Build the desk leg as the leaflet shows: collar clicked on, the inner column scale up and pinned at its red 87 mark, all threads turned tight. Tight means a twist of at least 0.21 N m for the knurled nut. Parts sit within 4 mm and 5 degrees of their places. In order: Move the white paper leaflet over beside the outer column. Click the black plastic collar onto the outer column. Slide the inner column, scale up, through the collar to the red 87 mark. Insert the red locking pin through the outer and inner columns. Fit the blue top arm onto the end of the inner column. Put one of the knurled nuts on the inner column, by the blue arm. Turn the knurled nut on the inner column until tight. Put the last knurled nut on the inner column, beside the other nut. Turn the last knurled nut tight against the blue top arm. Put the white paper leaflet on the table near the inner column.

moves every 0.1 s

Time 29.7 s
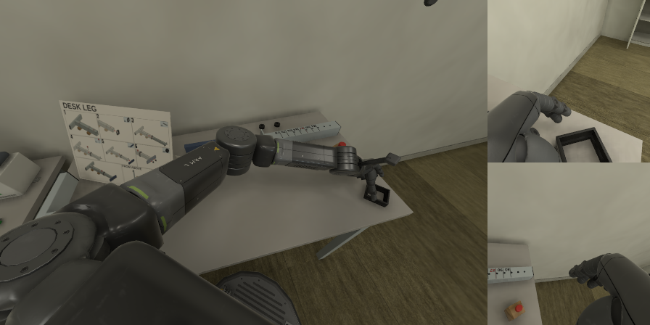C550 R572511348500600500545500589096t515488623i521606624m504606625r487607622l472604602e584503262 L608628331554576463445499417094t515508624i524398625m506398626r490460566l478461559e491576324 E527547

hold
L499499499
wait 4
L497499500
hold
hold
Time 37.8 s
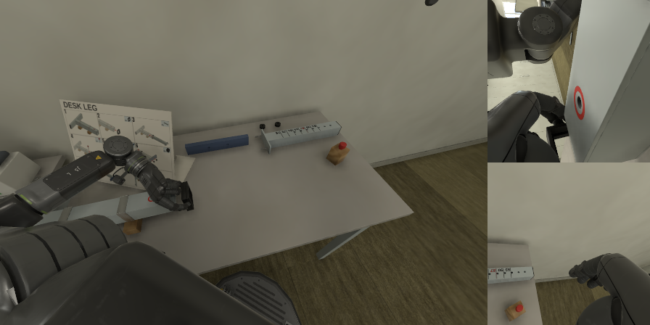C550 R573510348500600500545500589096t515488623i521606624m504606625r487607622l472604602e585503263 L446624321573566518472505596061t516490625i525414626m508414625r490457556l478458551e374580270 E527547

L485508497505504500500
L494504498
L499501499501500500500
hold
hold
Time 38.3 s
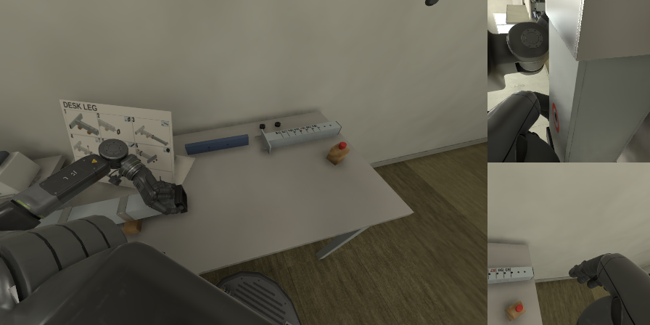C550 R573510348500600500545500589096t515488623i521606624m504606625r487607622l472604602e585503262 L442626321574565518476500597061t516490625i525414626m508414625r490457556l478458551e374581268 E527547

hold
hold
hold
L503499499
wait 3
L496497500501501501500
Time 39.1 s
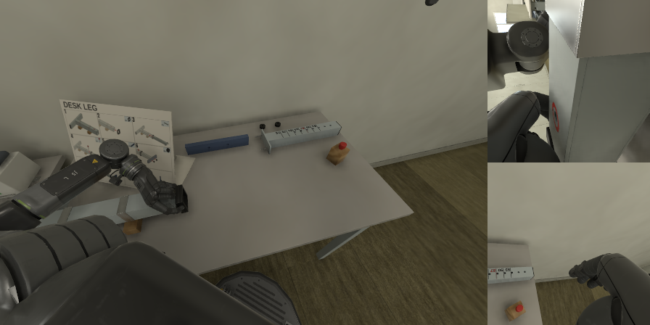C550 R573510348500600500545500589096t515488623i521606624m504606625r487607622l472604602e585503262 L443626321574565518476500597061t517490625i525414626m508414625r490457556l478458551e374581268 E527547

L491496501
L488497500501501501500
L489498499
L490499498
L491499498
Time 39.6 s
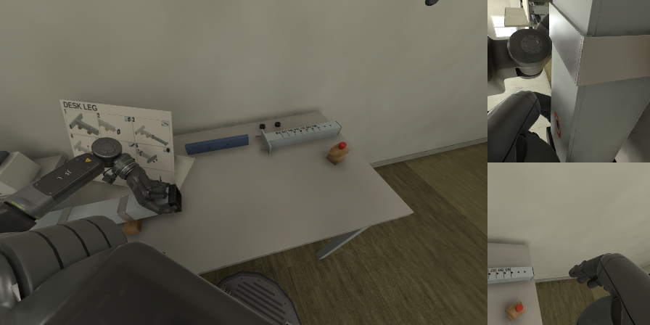C550 R573510348500600500545500589096t515488623i521606624m504606625r487607622l472604602e585503262 L437626321573566518477499597061t516490625i525414626m508414625r490457556l478458551e374581267 E527547

L491499497
L492499497
L492499497
L491499497
hold
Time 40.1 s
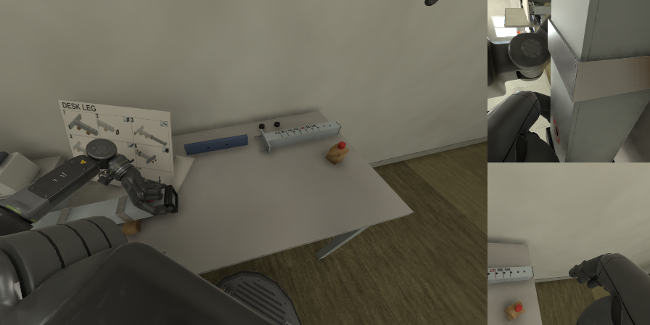C550 R573511348500600500545500589096t515488623i521606624m504606625r487607622l472604602e584503262 L434626320573565518477499597061t515490625i524414626m507414626r490457556l478458551e373581264 E526547

hold
hold
Lt506443478i498531494m499530491
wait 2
L495499498t503468494i499516499m500516497
L497498498t501500500i501500500m501500500
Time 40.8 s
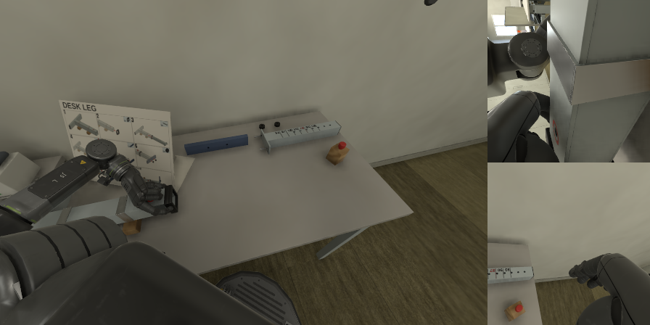C550 R572511348500600500545500589096t515488623i521606624m504606625r487607622l472604602e584503262 L434626320573565518476499597062t514491625i523414626m506414626r490457556l478458551e373581264 E526547

L498489498t501501500i500499500m500499500
L498478499t501501500i501498500m500499500
L499468499t500501500i500498500m500498500e497492499
L502463499t500502500i500497500m500498500
L503459499t500507499i500492500m500492500r500502504l500500502
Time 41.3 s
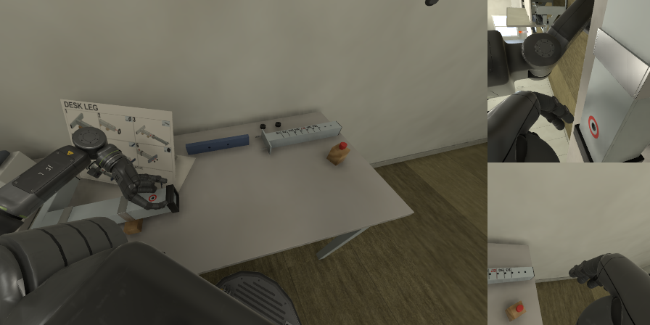C550 R573510348500600500545500589096t515488623i521606624m504606625r487607622l472604602e585503263 L434613320573566518477499597069t515494625i524410626m506410626r490457556l478458551e373579264 E527547

L503457500t500511499i500490501m500488500r500501503l500501503
L501463500t500508499i500490499m500491499r500502507l501502506
L501474500t500503500i500496499m500497499r500500504
L501486500t500499500i500501499m500502499r500500504l500500503
L501493500i500500499m500504500r500500502l500500502
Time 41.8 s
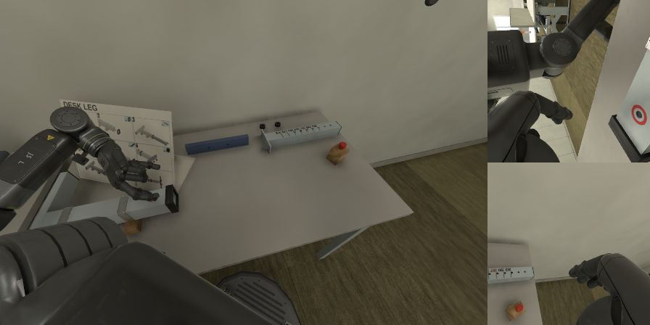C550 R573510348500600500545500589096t515488623i521606624m504606625r487607622l472604602e585503263 L434600320573566518477499597084t514502624i523404627m506402625r490458563l478460557e372577266 E527547

Li501497498m500504500r500500502l500500502
Li500500498
Lr500501501
Lr500501501
Li500500499
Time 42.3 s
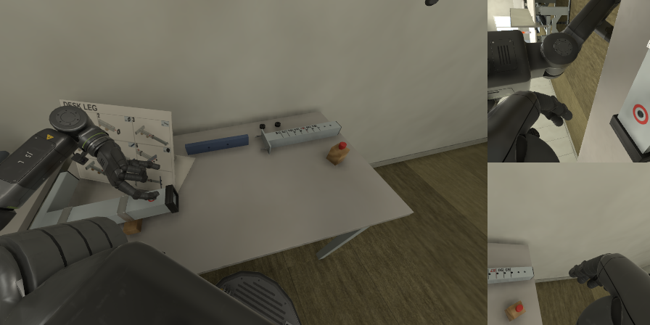C550 R573510348500600500545500589096t515488623i521606624m504606625r487607622l472604602e585503263 L434600320573566518477499597082t515502624i523405625m506405625r490459565l478460559e372577266 E527547

B500500502
Lr500500501 B500500509
B500500518
B500500528
B499500537
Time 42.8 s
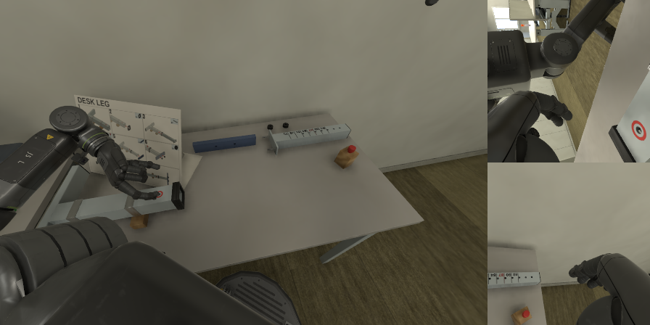C550 R573510348500600500545500589096t515488623i521606624m504606625r487607622l472604602e585503261 L434600320573566518477499597081t515502624i523406625m506405625r490459566l478460559e373577268 E526547

B499500545
B499500553
B500500560
B500499567
B500499572
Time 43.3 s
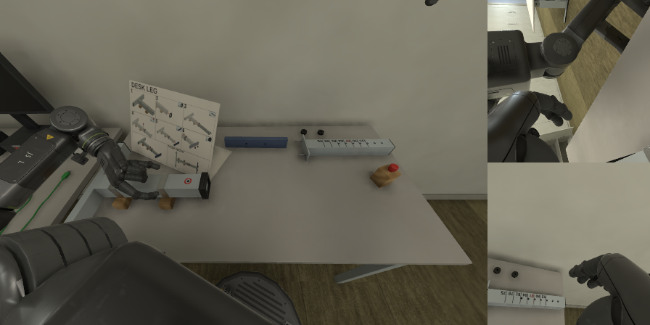C550 R573510348500600500545500589096t515488623i521606624m504606625r487607622l472604602e586503260 L434600320573566518477499597081t515502624i523406625m506405625r490459566l478460559e373577269 E527547

B499500577
B499500580
B499500581
B499500583
B499500583
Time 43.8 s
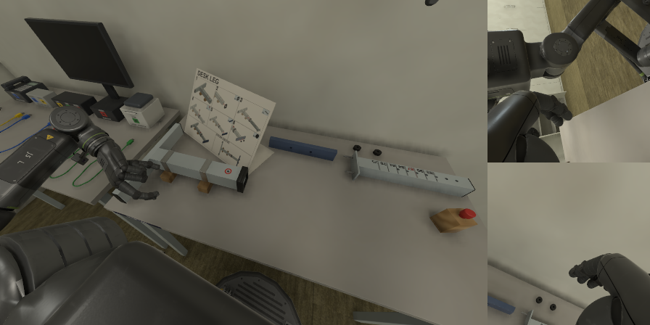C550 R573510348500600500545500589096t515488623i521606624m504606625r487607622l472604602e586503260 L434600320573566518477499597081t515502624i523406625m506405625r490459566l478460559e374577270 E527547

B499499582
B499499578
B500500575
B500500570
B500500564
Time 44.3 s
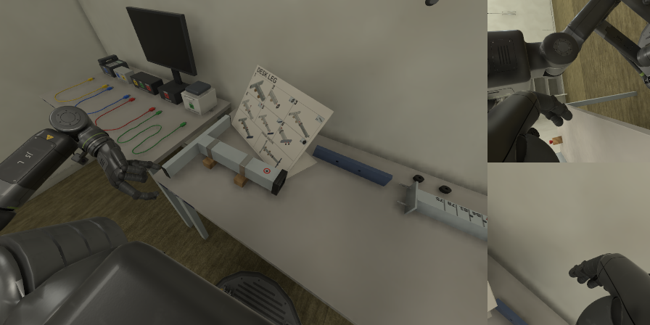C550 R573510348500600500545500589096t515488623i521606624m504606625r487607622l472604602e586503261 L434600320573566518477499597081t515502624i523406625m506405625r490459566l478460559e373577269 E527547

B499500557
B499500551
B499499542
B500499534
B500500524
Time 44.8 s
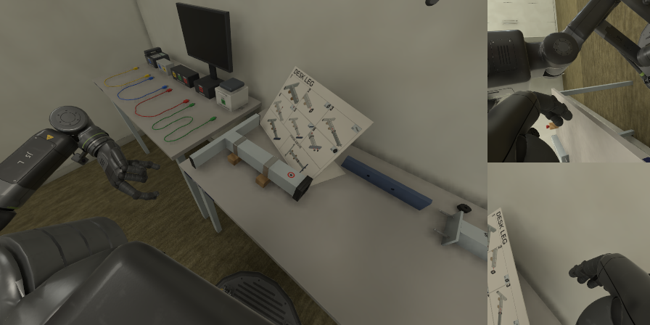C550 R573510348500600500545500589096t515488623i521606624m504606625r487607622l472604602e585503262 L434600320573566518477499597081t515502624i523406625m506405625r490459566l478460559e373577267 E527547

B500500515
hold
hold
hold
hold
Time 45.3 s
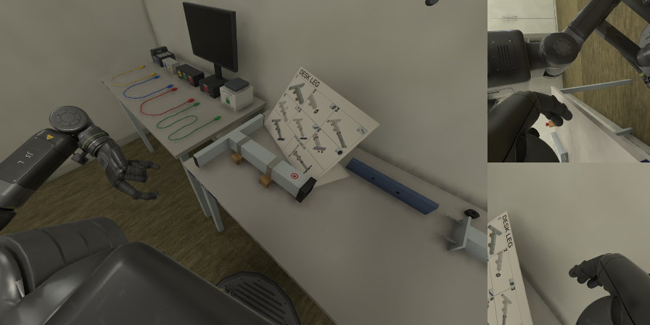C550 R573510348500600500545500589096t515488623i521606624m504606625r487607622l472604602e585503263 L434600320573566518477499597081t515502624i523406625m506405625r490459566l478460559e372577266 E527547

hold
hold
E491499
E469497
E437495
E403493
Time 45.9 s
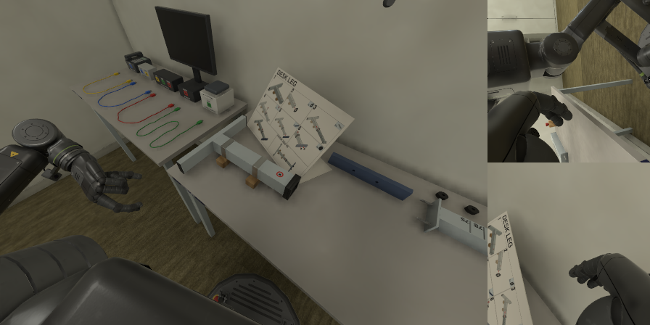C549 R554511358500600500531500595096t515488623i521606624m504606625r487607622l472604602e579503275 L421600309570566529462499593081t515502624i523406625m506405625r490459566l478460559e368578246 E518547

E375491
E358489
E353489
E362489
E383491
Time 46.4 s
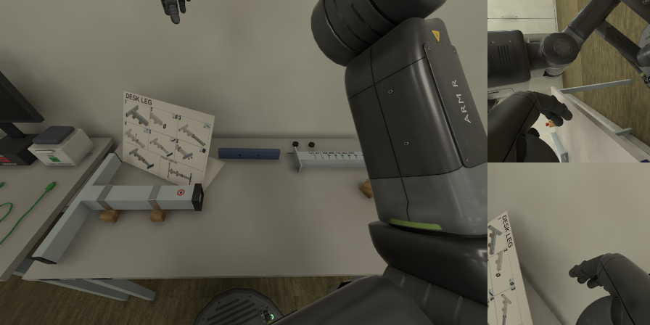C546 R454512362500600500459500591096t515488623i521606624m504606625r487607622l472604602e528504317 L388601237532566568410499544081t515502624i523406625m506405625r490459566l478460559e391579155 E476543

E415493
hold
hold
hold
hold
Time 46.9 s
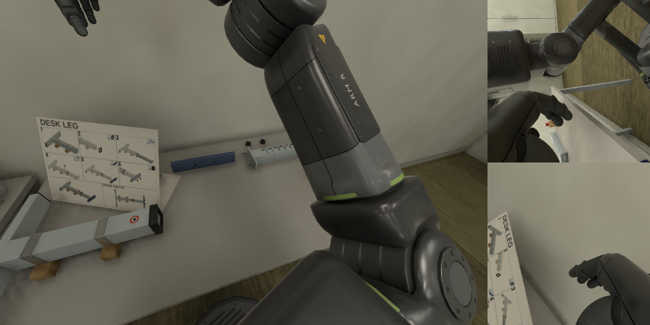C544 R425512349500600500440500580096t515488623i521606624m504606625r487607622l472604602e508505322 L390602212516566574403499522081t515502624i523406625m506405625r490459566l478460559e411579132 E463542

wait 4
Rr500497501
Ri501500500m501500500r500476499l501488505
Ri502500500m502500500r501442481l504457504
Ri502500500r502441455l507438480
Rr503463450l506451456
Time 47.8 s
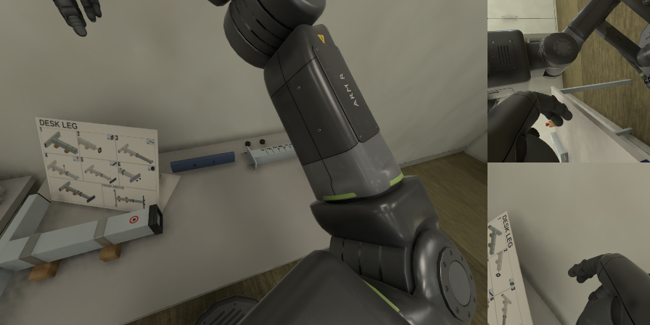C544 R425512349500600500440500580096t515488623i523605624m506606625r488550602l476559604e508505322 L390602212516566574403499522081t515502624i523406625m506405625r490459566l478460559e411579132 E463542

Rr502490468l503479457
Rl500498479
Rl500500495
R503501504499500500500t500503501i500493501m500496500r500500496l500501496
R507507511496498501500t500509501i500488501m500491500
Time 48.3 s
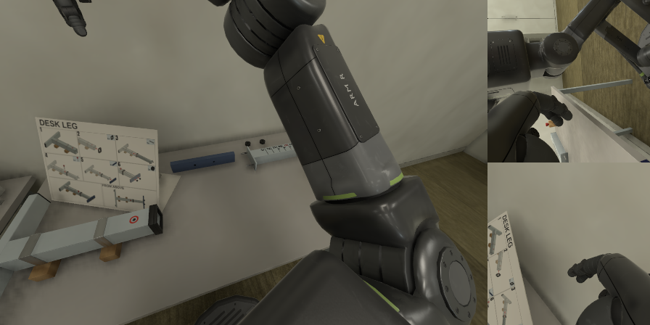C544 R425512349500600500440500580096t515488623i523605624m506606625r490540570l479538563e508505322 L390602212516566574403499522081t515502624i523406625m506405625r490459566l478460559e411579132 E463542

R513514522493497502500t500511501i501493500m500488500
R520523533490495503500t500506500i501495500m500495500
R526529539488494504500t500505500i500497500m500495500
R530533541487494505500t500507501i500495501m500496500r500501499
R532534539488495506500t500502500i500499500m501500500
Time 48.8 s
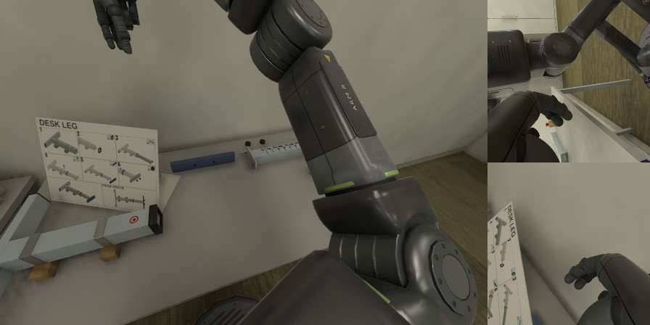C544 R435524363495598483433510574077t515501625i524592625m506593625r490540566l478539559e518515334 L390602212516566574403499522081t515502624i523406625m506405625r490459566l478460559e411579132 E463542

R533535537489496507500m501499500
R535536534491497508500t500499500
R537536532492499508500r500500501
R539537530493500508500
R540537528494502508500
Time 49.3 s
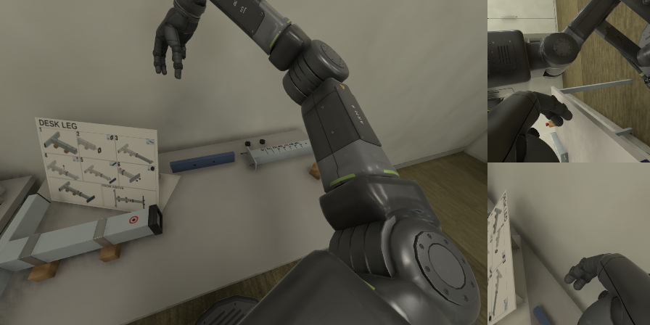C545 R450540377485594469429512569076t515501625i524593625m507593625r490541566l478539559e537532344 L389602211516566574403499522081t515502624i523406625m506405625r490459566l478460559e411579132 E463542

R541538526496503507500
R542537524497504506500
R542537522498505505500
R542537520499506504500
R542538519500507503500
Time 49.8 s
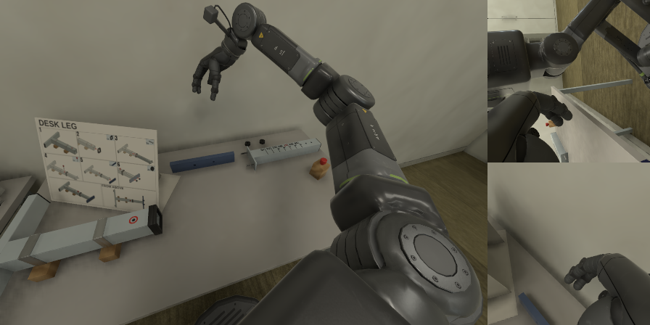C545 R472561390472589465433508574076t515502625i524593625m507593625r490541566l478539559e559546345 L389602211516566574403499522081t515502624i523406625m506405625r490459566l478460559e411579132 E463542

R542538518501508502500
R543537516502509501500
R543537515502509499500
R543536514503509498500
R543536514503509497500
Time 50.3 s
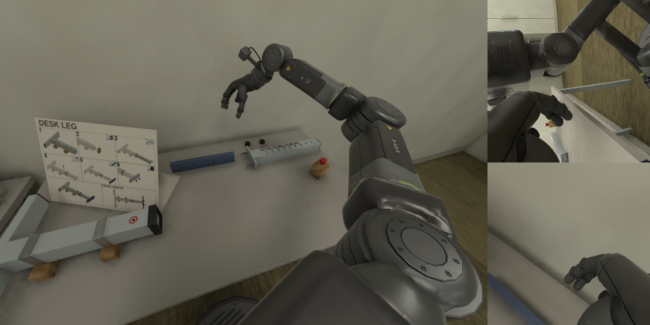C545 R493579398467590473445505583076t515502625i524593625m507593625r490541566l478539559e577555339 L389602211516566574403499522081t515502624i523406625m506405625r490459566l478460559e410579132 E463542

R544536513504509496500
R544535512504508494500
R545535511504508493500
R545533511505508493500
R546533510505508492500
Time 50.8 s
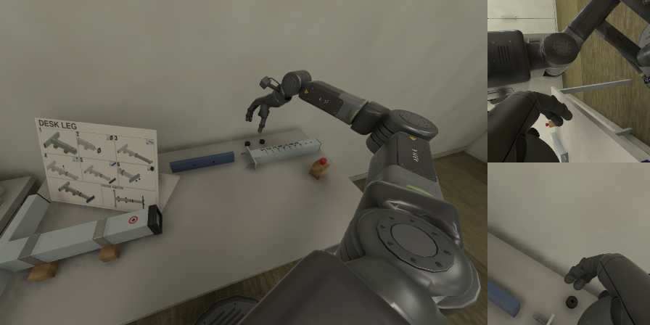C545 R513596404471594482456503590076t515502625i524593625m507593625r490541566l478539559e590557331 L389602211516566574403499522081t515502624i523406625m506405625r490459566l478460559e410579132 E463542

R547532510505507491500
R547531509505506490500
R548530508506505489500
R547529506506505489500
R546526505505504489500
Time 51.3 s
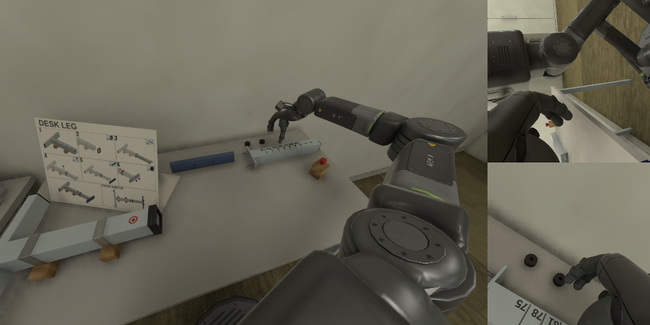C545 R539613409487599495468501595076t515502625i524593625m507593625r490541566l478539559e598557324 L389602211516566574403499522081t515502624i523406625m506405625r490459566l478460559e410579132 E463542

R542523505504503489500
R532517503503502491500
R520511502503501494500
R509505501
R503502501
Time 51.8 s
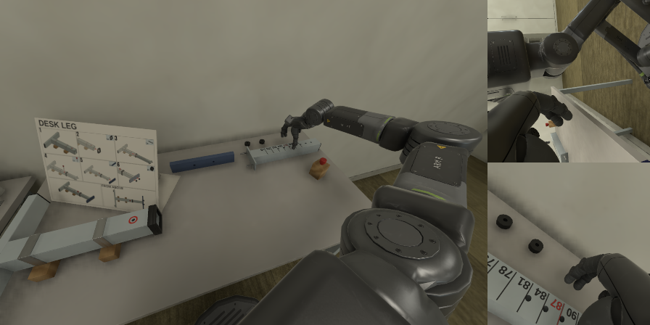C545 R554621410499600501471499596076t515502625i524593625m507593625r490541566l478539559e601556321 L389602211516566574403499522081t515502624i523406625m506405625r490459566l478460559e410579132 E463542

hold
hold
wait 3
R498499501
hold
R498499501
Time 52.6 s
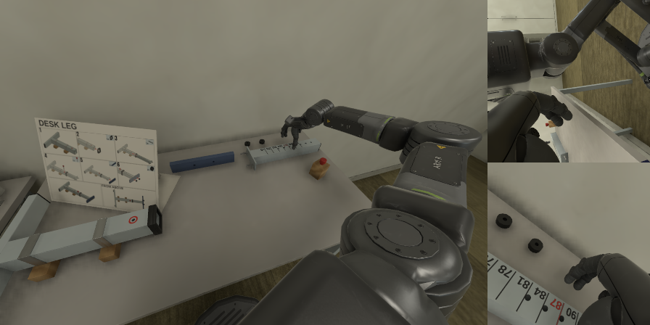C545 R554621410499600501471499596076t515502625i524593625m507593625r490541566l478539559e601557321 L389602211516566574403499522081t515502624i523406625m506405625r490459566l478460559e410579132 E463542

hold
hold
R495506502t500499500i500499500m500499500
R492512503500499499500t500503500i500495500m500495500
R492519503i500495500
R495521503i500495500m500495500
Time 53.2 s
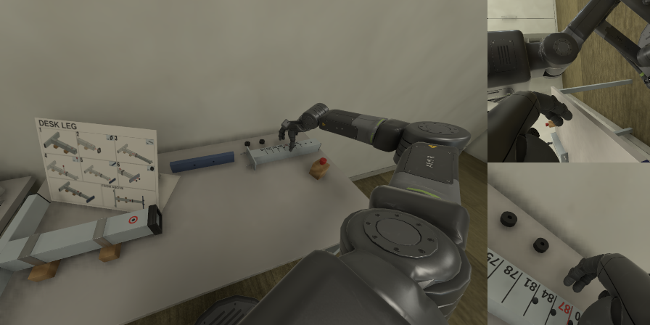C545 R552626411500600501470500595069t515504625i524588625m507588625r490541566l478539559e599558323 L389602211516566574403499522081t515502624i523406625m506405625r490459566l478460559e410579132 E463542

R498522502t500503500
R499522502t500503500
R499519502
R499515502t500502500i500497500m500497500r500500499e495502505
R499508501t500511500i499493500m499493499r500500497l501500498e497499503
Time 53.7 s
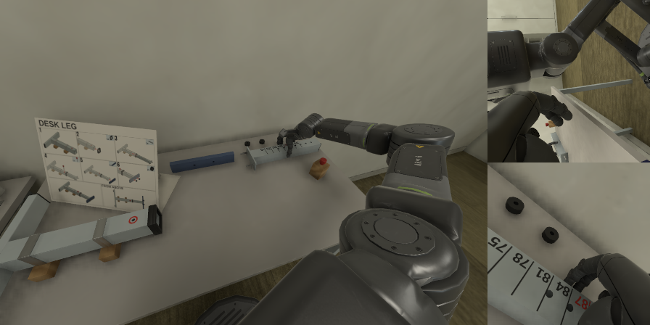C545 R552635412500600500470500595064t515507625i524585625m507586625r490541566l478539559e597560325 L389602211516566574403499522081t515502624i523406625m506405625r490459566l478460559e410579132 E463542

Rt499500500i500499500m500499500r499500500l501500500
Rt500498499i500503500m500503500r500500501l500500501
hold
hold
hold
Rt500507500i500495500m500495500
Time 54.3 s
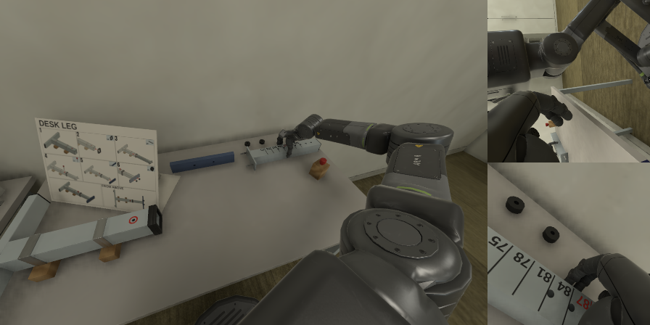C544 R552636412500600501470499595064t515507624i524586625m506586625r490541566l478539560e596560325 L389602211516566574403499522081t515502624i523406625m506405625r490459566l478460559e410579132 E463542

hold
Ri500495500m500495500
Rt500504500i500495500m500495500
Rt500504500i500495500m500495500
Rt500504500i500495500m500495500
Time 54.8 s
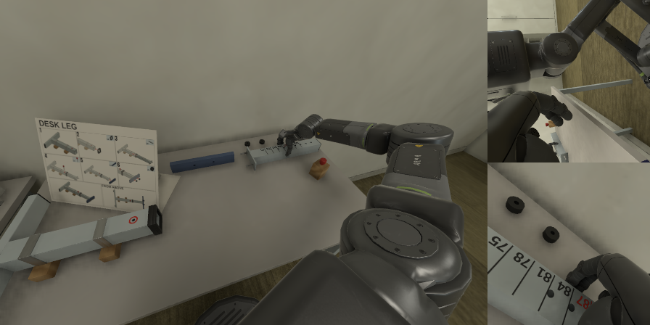C544 R552636412500600501470499595048t515515624i524579625m506579625r490541566l478539560e596560325 L389602211516566574403499522081t515502624i523406625m506405625r490459566l478460559e410579132 E463542

Rt500499500i500499500m500499500
Rt501515498i499493499m500493498r500500499l500500499
Rt502531493i499485498m499486496r500500497l501500497
Rt504541486i498479495m499480493
R499494501i498479495r500500497l501501497
R499483501t504541485i498477494m499478493r500500497l501500498
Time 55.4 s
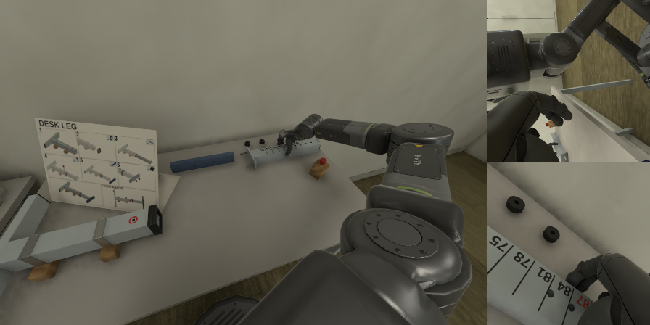C545 R552636411501600500470500595044t515519624i523577625m506577625r491540563l479540556e596560325 L389602211516566574403499522081t515502624i523406625m506405625r490459566l478460559e410579132 E463542

R500473502500501503500l500500498
R499466502500504507500r500500497l500500498
R500463501500507511500
R499463501501509515500r499500497l500501498
R500465502501510517500
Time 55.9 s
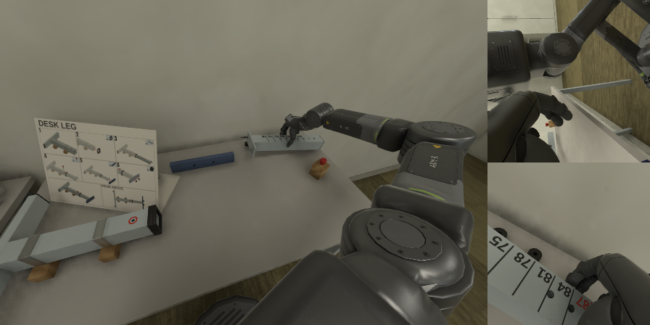C545 R552623412487599501478496597044t515518624i523577625m506577625r490540559l479540554e600557321 L389602211516566574403499522081t515502624i523406625m506405625r490459566l478460559e410579132 E463542

R501467502501510518500
R500466502501509518500r500501498l500501498
R500465501501509519500
R500464501501509519500
R501464502501509519500r500502499
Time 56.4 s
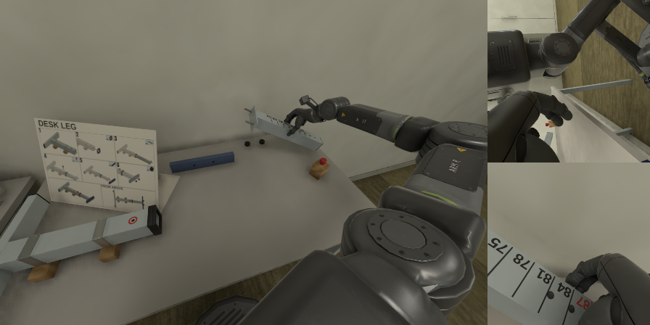C545 R551606413455589508498490600044t514518624i523576625m505577625r490541556l478541551e605554316 L389602211516566574403499522081t515502624i523406625m506405625r490459566l478460559e410579132 E463542

R501464501502508519500
R502464501502508519500
R502463501502508519500
R502463501502508519500
R503463500502507519500e508500489
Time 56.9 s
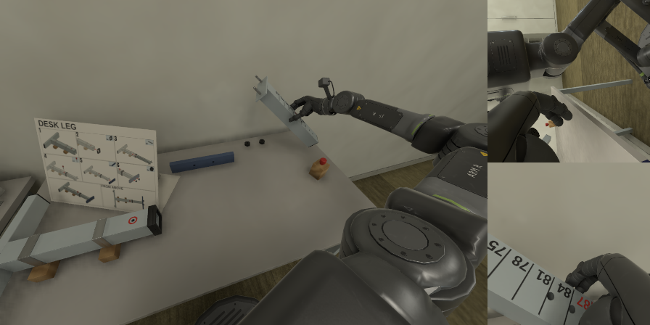C545 R551589415430569518515489598044t513518624i523576625m505577625r490543556l478542551e609551310 L389602211516566574403499522081t515502624i523406625m506405625r490459566l478460559e410579132 E463542

R503463500502507519500e508503488
R504463500502507519500e507502488
R504464499502507519500
R506464499503507519500t509542484
R506464499503507520500
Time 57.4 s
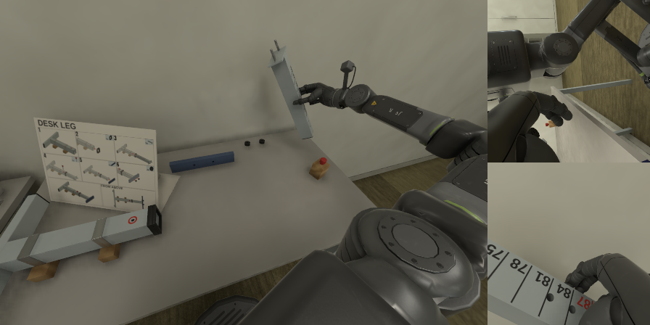C545 R553571415415543530530492595044t512518624i523576625m505577625r490543556l478542551e613552304 L389601211516566574403499522081t515502624i523406625m506405625r490459566l478460559e410579132 E463542

R507465499502507520500
R507466499502506520500
R508467499502506519500
R508469499502507519500
R508470498502507519500
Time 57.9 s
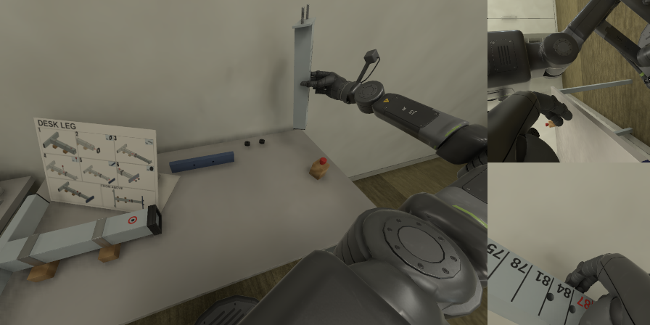C545 R557556415410515540541501591044t512518624i523576625m505577625r490543556l478542551e615552300 L389601211516566574403499522081t515502624i523406625m506405625r490459566l478460559e410579132 E463542

R509471498502507520500t510542484
R510473499501506520500
R510475499501506519500
R511477500500507519500
R510479500500507520500
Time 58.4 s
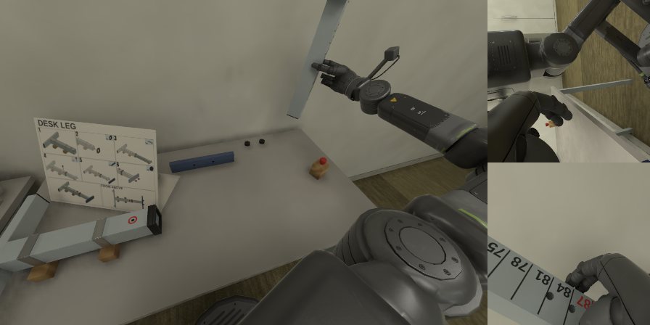C545 R564543415416482552550516585044t513518624i523576625m505577625r490543556l478542551e616552296 L389601211516566574403499522081t515502624i523406625m506405625r490459566l478460559e410579132 E463542

R509482500499507520500
R509484500499507519500
R508488501498507519500
R508490502497507519500
R506494503496506519500e500498500
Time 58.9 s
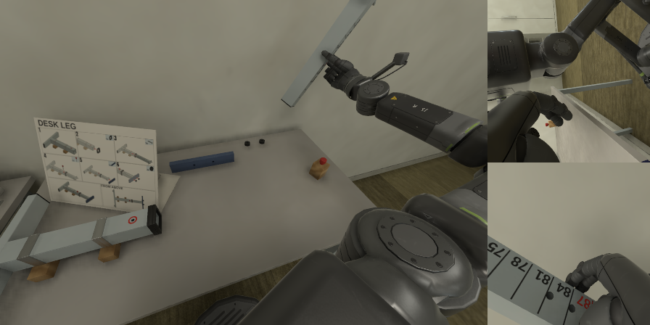C545 R570537416434459562551536578044t513518624i523576625m505577625r490543556l478542551e616550296 L389601211516566574403499522081t515502624i523406625m506405625r490459566l478460559e410579132 E463542

R505497503495506519500t510542484e499498502
R502499503495505515500e499500503
hold
hold
R498497500i498476494
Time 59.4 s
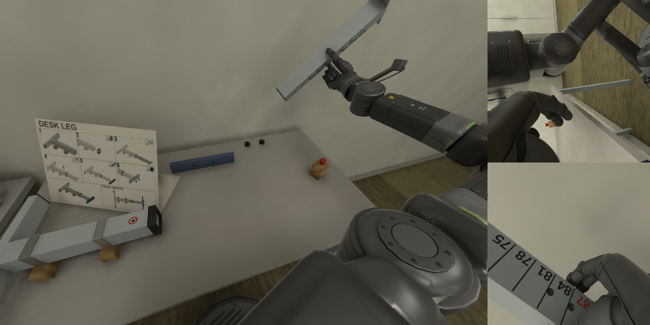C545 R572537417445452568548549573044t517519624i523578625m505577625r490543556l478542551e616550297 L389602211516566573403499522081t515502624i523406625m506405625r490459566l478460559e410579132 E463542

Rt505541485
R498497500500501501500
R498501502497503507500
R497505504494505513500
R495511505491506516500t505541485
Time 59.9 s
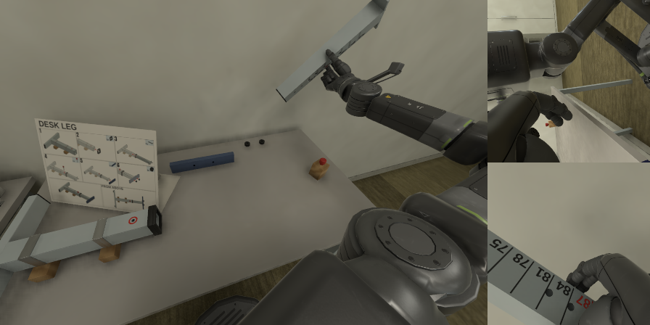C545 R573540419454450573545558568044t517519624i523578625m505577625r490543556l478542551e615549298 L389602211516566574403499522081t515502624i523406625m506405625r490459566l478460559e410579132 E463542

R493514505489506516500
R490518505487505515500
R487521504486505514500
R482524503485504513500
R480526502485504512500t504540485m501478493
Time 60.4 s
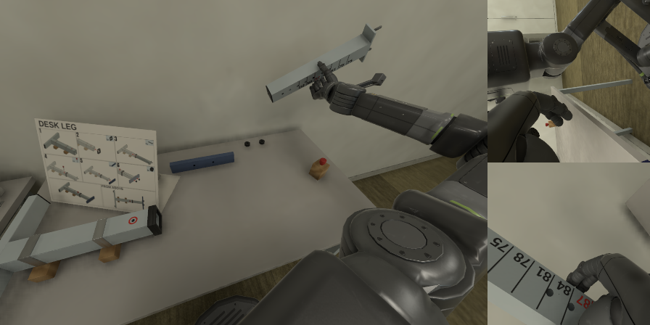C545 R568552421472460588533582547044t516519624i523578625m505577625r490543556l478542551e613548303 L389602211516566574403499522081t515502624i523406625m506405625r490459566l478460559e410579132 E463542

R476528500484503511500
R474530499483503510500
R471532496482502508500
R470532494482502507500
R469532491481501506500
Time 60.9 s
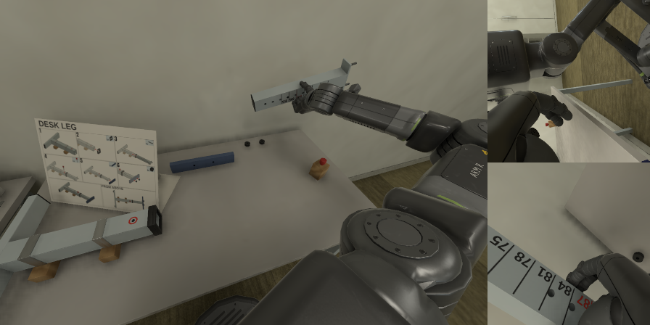C545 R556570420481486597521596518044t515519624i523578625m506578625r490543556l478542551e608551311 L389602211516566574403499522081t515502624i523406625m506405625r490459566l478460559e410579132 E463542

R467533489481501505500
R466532486480500504500
R465532484480500503500
R465531481480500502500
R465531478480500502500
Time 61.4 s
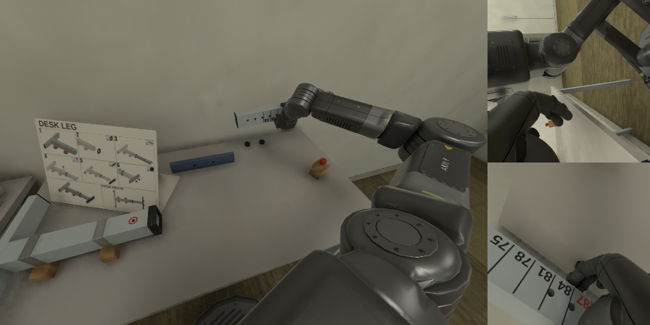C545 R541587413482516597516598487044t516519624i523578625m506578625r490543556l478542551e601556321 L389602211516566573403499522081t515502624i523406625m506405625r490459566l478460559e410579132 E463542

R466529476480500501500
R467528474480499500500
R467527471480499499500
R468526468480499499500
R468525466480499498500e478507516
